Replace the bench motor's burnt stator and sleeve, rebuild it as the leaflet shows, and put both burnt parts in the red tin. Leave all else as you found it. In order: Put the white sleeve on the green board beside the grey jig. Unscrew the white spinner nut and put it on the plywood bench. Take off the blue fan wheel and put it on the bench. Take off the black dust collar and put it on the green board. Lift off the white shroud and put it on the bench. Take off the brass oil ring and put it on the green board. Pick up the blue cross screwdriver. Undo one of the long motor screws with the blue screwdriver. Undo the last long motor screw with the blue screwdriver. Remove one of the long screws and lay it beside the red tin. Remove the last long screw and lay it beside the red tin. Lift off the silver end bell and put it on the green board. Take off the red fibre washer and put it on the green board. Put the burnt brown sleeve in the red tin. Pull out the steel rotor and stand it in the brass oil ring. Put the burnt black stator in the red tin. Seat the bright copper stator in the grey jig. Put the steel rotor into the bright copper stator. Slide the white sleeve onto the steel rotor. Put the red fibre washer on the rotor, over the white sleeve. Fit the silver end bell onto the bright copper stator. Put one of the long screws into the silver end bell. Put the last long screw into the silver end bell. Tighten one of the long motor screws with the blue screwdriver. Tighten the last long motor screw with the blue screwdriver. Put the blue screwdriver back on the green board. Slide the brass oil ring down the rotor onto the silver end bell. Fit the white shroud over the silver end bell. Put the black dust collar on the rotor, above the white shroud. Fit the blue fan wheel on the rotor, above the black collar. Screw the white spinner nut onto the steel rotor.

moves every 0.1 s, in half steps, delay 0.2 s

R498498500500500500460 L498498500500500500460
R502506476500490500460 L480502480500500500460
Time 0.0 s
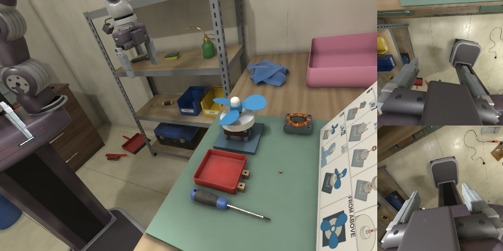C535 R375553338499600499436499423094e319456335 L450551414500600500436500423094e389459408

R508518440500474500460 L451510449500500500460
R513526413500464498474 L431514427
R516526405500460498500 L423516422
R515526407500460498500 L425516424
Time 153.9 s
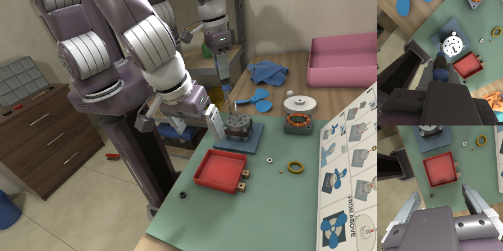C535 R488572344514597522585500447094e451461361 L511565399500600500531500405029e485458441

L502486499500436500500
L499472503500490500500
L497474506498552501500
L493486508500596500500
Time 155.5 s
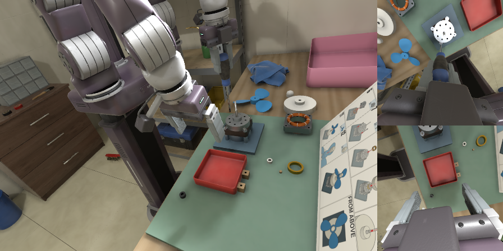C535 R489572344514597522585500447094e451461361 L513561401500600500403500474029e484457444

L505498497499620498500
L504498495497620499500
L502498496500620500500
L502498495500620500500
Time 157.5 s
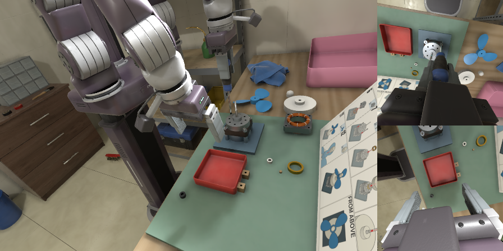C535 R488572344514597522585500447094e451461361 L515565397500600500547500588029e487459440

L499504507500450500500
L501504511499402498500
L501504513500380500500
L500504512500378500500
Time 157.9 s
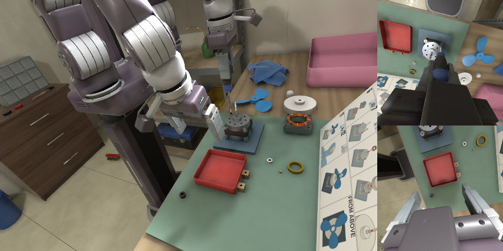C535 R489572344514597522585500447094e451461361 L515565397500600500534500594029e487459440

L497504511500378500500
L495504512500378500500
L493504511501378502500
L492504509501378502500
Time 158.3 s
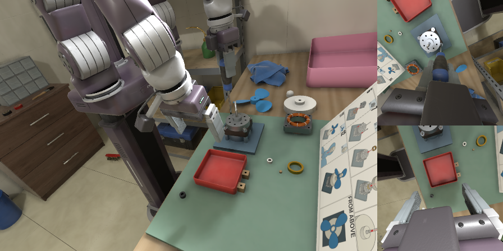C535 R488572344514597522585500447094e451461361 L515565399500600500450501587029e487459441

L491504508501378502500
L490504506501376502500
L489504504501376502500
L489504504501378502500
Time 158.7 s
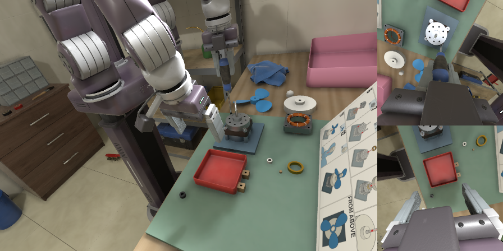C535 R489572344514597522585500447094e451461361 L514565400501600499401501516029e486458442

L489504501499378503500
L491504500499386503500
L493504499499426503500
hold
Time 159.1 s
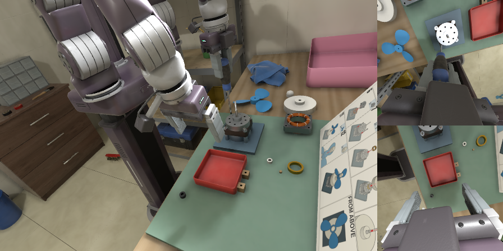C535 R488572344514597522585500447094e451461361 L512565400501600500425501433029e485458442

hold
hold
R517510518501534511460 L498488504
R534524536504570519460 L499472510499496503500
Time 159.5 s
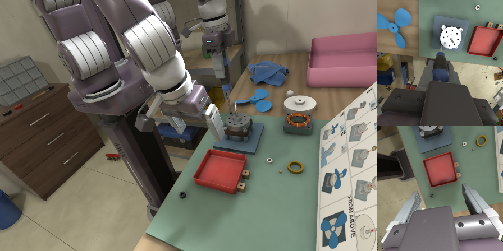C535 R489572344514597522585500447094e451461361 L512565400501600500450500413029e485458442

R542528545503584521460 L512464534501482502500
R543528547502586520470 L527468565500466500500
R543528547501588518500 L535482582500458500500
R540528546500588516500 L537494585502456499500
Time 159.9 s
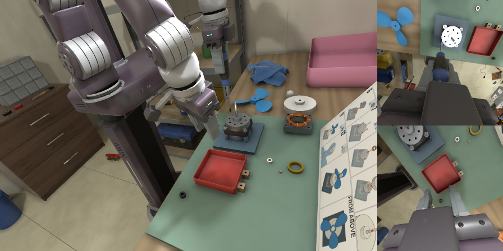C535 R496577350510598517550510414025e459464364 L514559404500600500458500409029e483455448

R541528544500588516500 L538502587502456499500
R541528544499588514500 L538506584502456499500
R542530545498590513500 L537508585502456499500
R542528545497590511500 L538508587502456499500
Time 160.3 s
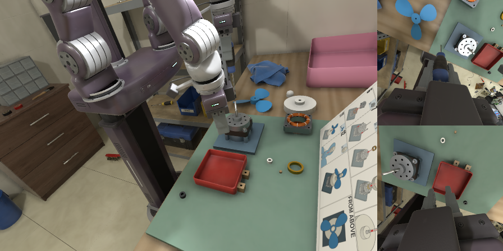C535 R503583358507599512496512401024e467466367 L521558420500600499484499401029e484453455

R542528545496590509500 L539506586502458499500
R542528545496588509500 L538506584502458499500
R543528544495588507500 L538506584503456498500
R539526540494582506500 L535506579504458500500
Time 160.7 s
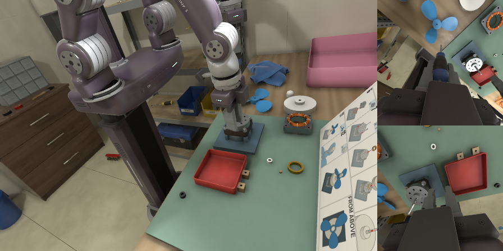C535 R512589367503600505436506424024e477472374 L529560437499600499516499401029e487453461

R524518526497554502500 L522504552503474501500
hold
L497498502
hold
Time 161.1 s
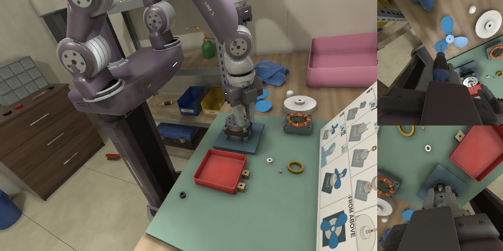C535 R520594375499600500405499468024e484478380 L537562452499600499541500409029e491454465

R497498499
hold
L500498500
L499498498
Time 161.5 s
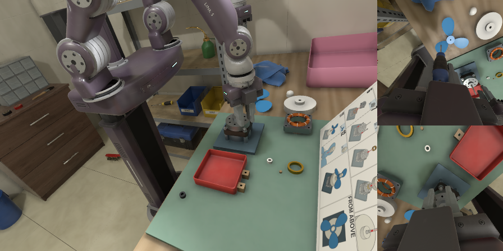C535 R520594375500600500405500469024e484478380 L536562452499600500542500409029e491454466

hold
hold
hold
L497498499
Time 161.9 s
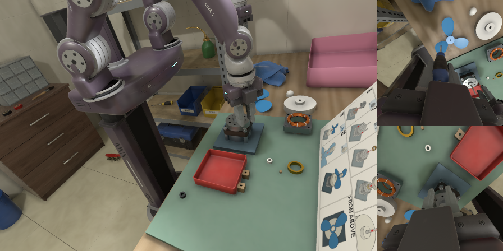C535 R520595375500600500405500469024e484478380 L537562452499600500542500409029e491454465

R497512502
R496538500
R496548500
R496536500
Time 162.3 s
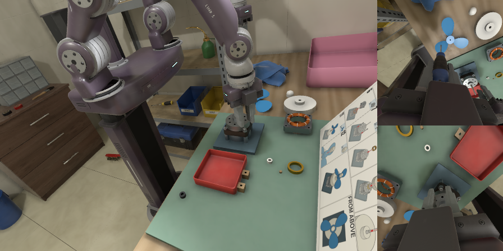C535 R520598375500600500405500469024e486481380 L537562452499600500542500409029e491454465

R497520502
hold
R497500499
hold
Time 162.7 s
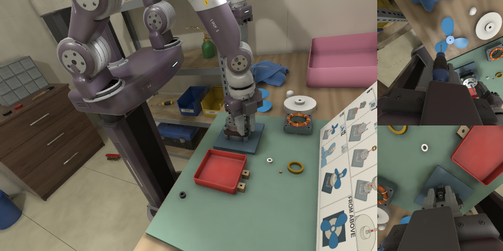C535 R520604375500600500405500469024e488484380 L537562452499600500542500409029e491454465

hold
R500500500498500501476
hold
hold
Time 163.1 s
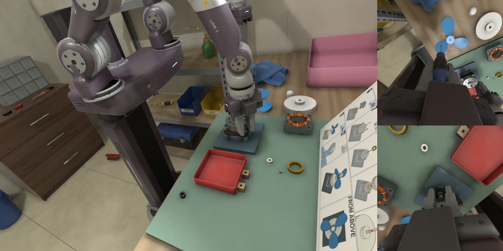C535 R520604375500600500405500469024e488485379 L537562452499600500542500409029e491454465

hold
R496498500
R497492499
R497488499
R497490499
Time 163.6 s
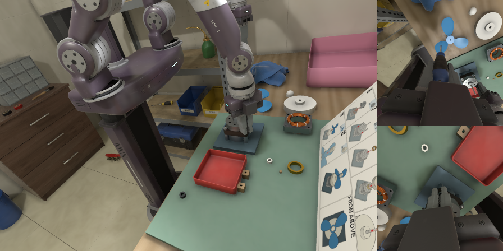C535 R520603375500600500405500469008e488484380 L537562452499600500542500409029e491454465

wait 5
R497498499
hold
hold
R497472499
R497444499
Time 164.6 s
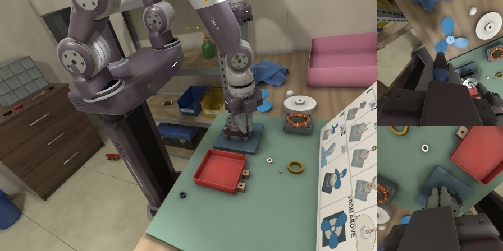C535 R520602375500600500405500469008e487484380 L537562452499600500542500409029e491454465

R497432499
R495438496500498500500
R489460469500486500500
R484484440500474500500
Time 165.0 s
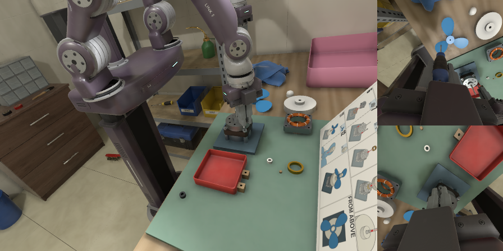C535 R520593375500600500405500469008e483477380 L537562452499600500542500409029e491454465

R480506420501466502500
R478520412498462501500
R477526410497460499500
R478524412497458499500
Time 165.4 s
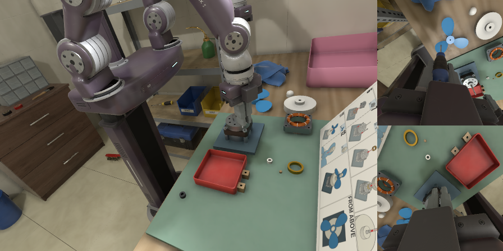C535 R517589364500600501411500454008e480474374 L537562452499600500542500409029e491454465

R476524413497460499500
R477526414497462499500
R481542426498466501500
R486554443498474501500
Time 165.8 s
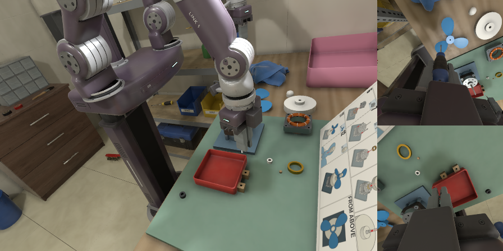C535 R513594346500600501428500430008e479478362 L537562452499600500542500409029e491454465

R492540470497486499500
R497516490
hold
hold
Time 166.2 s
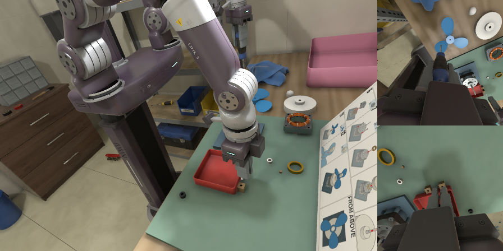C535 R510604334500600500443500418008e480487353 L537562452499600500542500409029e491454465

R498500501
hold
hold
hold
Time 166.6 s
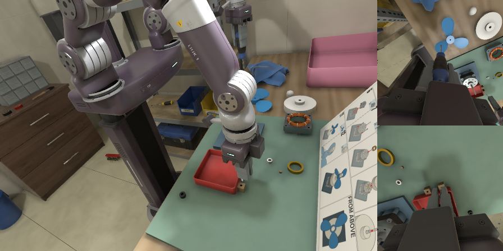C535 R510604334500600500443500418008e480487353 L536562452499600500542500409029e491454465

R492514502502500496500
R487528501504500495500
R488526500
R496512500
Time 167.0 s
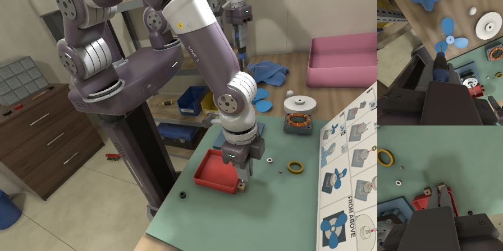C535 R510605334501600501443501418008e480488352 L537562452499600500542500409029e491454465

R498508501
R498510501
R498510501
hold
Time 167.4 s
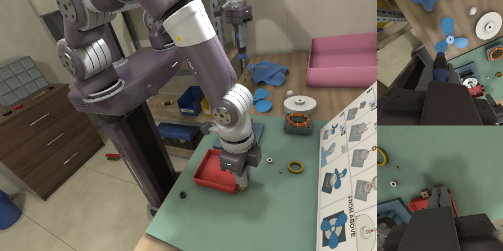C535 R508609334502600502443503418008e480490351 L537562452499600500542500409029e491454465

hold
R498498501
R498486501
R498474501
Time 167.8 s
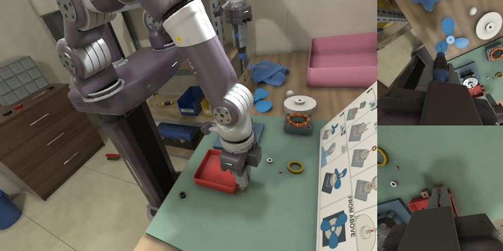C535 R509609334502600502443502418008e480491351 L536562452499600500542500409029e491454465

R497468502
R497478502
hold
hold
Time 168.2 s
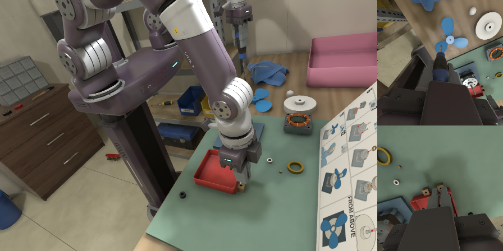C535 R509605334502600502443503418008e479487352 L537562452499600500542500409029e491454465

hold
hold
hold
hold
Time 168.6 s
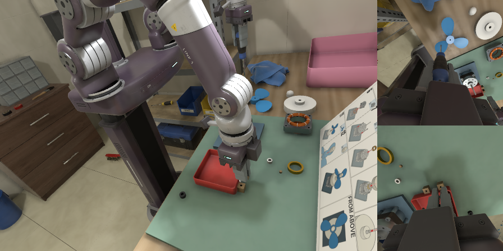C535 R509604334502600502443502418008e479487352 L537562452499600500542500409029e491454465

hold
R499498503
hold
hold
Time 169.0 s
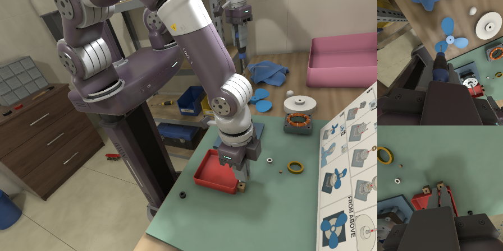C535 R509604334502600502443502418008e479486352 L537562452499600500542500409029e491454465

hold
R498514501501500497500
R498526501502500495500
R498522501
R498510501
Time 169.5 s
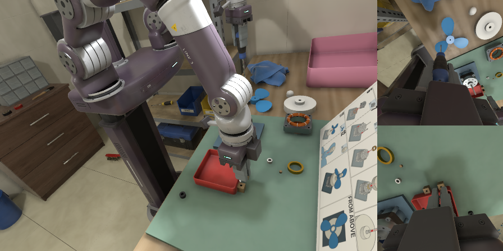C535 R509605334502600502443503418008e479487351 L536562452499600500542500409029e491454465

R497508502
R497510502
R498508501
hold
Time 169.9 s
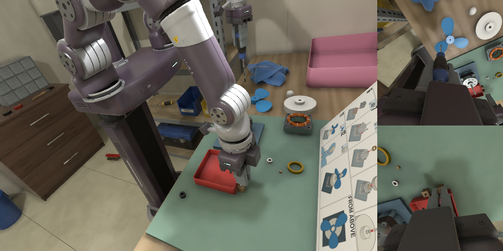C535 R509609334504600503443504418008e480490350 L537562452499600500542500409029e491454465

hold
hold
R498504501
R498512501
R498514501
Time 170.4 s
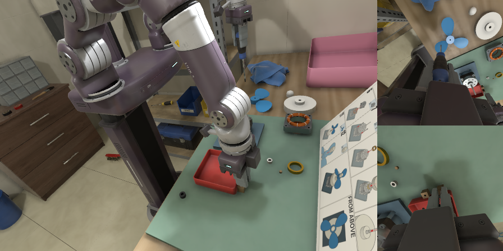C535 R509611334504600503443504418008e480491350 L537562452499600500542500409029e491454465

R498510501
hold
hold
hold
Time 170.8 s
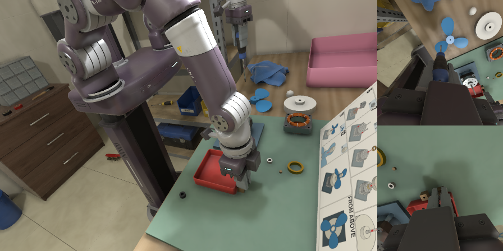C535 R509613334504600503443504418008e481493350 L537562452499600500542500409029e491454465

R498498501500500500511
hold
hold
hold
